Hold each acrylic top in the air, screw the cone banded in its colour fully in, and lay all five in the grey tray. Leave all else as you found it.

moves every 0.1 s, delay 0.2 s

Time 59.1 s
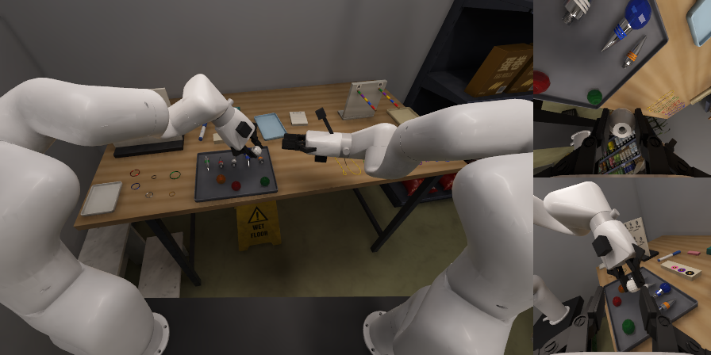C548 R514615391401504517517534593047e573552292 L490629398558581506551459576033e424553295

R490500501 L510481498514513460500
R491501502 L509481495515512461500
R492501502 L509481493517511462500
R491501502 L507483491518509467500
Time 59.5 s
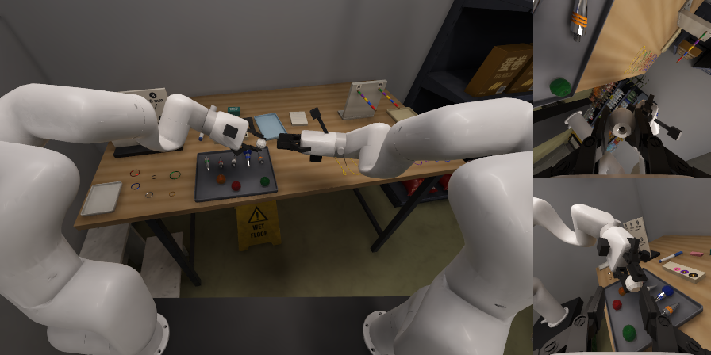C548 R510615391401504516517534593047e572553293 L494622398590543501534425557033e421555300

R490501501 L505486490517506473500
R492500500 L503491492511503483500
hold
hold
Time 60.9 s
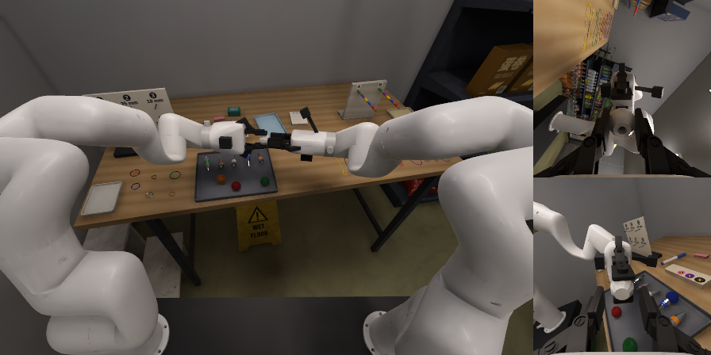C548 R503615393401504517517534593047e569553294 L496615394600501496503406534033e417558307

hold
R498500500
hold
hold
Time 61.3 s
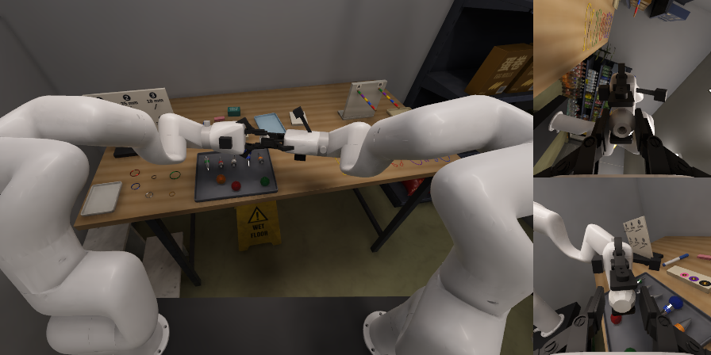C548 R499615393401504516517534593047e567554295 L496615394600501496503406534033e417558308

R500500500500500500460
R500500500500500500460
R500500500500500500460
R500500500500500500466
hold
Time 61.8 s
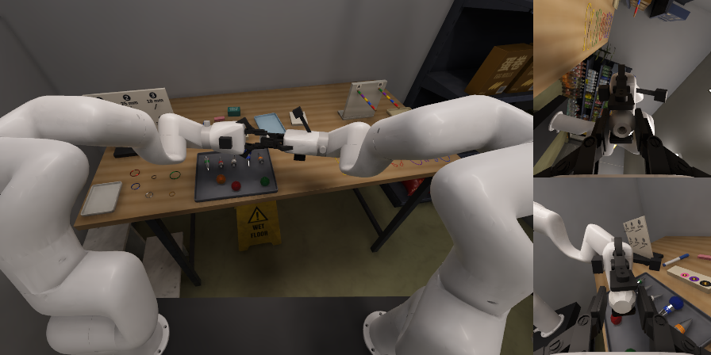C548 R498615393401504517517534593034e567554295 L496615394600501496503406534033e417558307

hold
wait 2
L500500500500500500510
hold
hold
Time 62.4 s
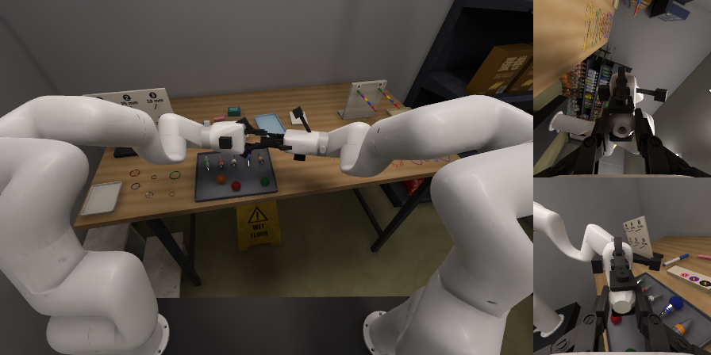C548 R498615393401504517517534592033e567554295 L496615394600501496503406534033e417558307

hold
R504499500501500500500 L498500500
R510499498502500500500 L493501501500500501500
R519499498509500499500 L488504503501500506500
R526500497521500496500 L484508505504500513500
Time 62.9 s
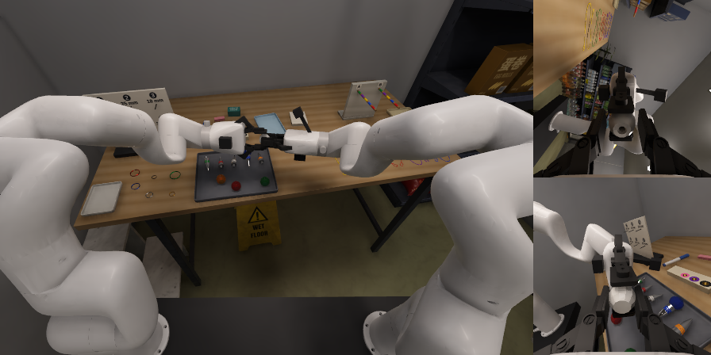C548 R499615393401503516517533593033e568554295 L496615394600501496503406534043e417558307

R529500496535499494500e507498496 L483513504507499523500
R530499495547498492500e506498496 L481518501511495533500
R525499495550497491500 L480521500514492540500
R521499497547498492500 L478523500515491543500
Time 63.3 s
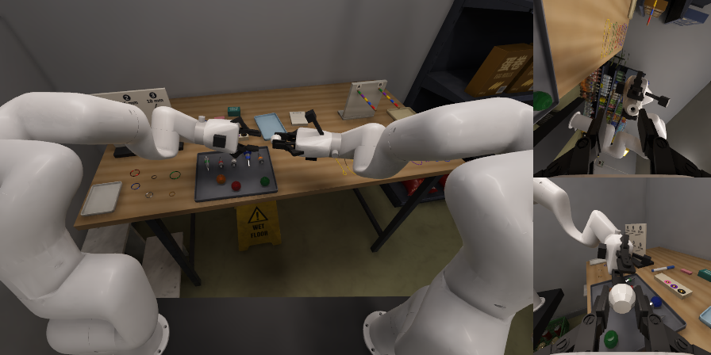C548 R509615392402503518518501598033e571553293 L490619395598522497522407528043e417557305

R512499498533498494500 L478523503513492543500
R505500499517499497500 L476522506511493544500
L478520511509495543500
L478520515507497542500
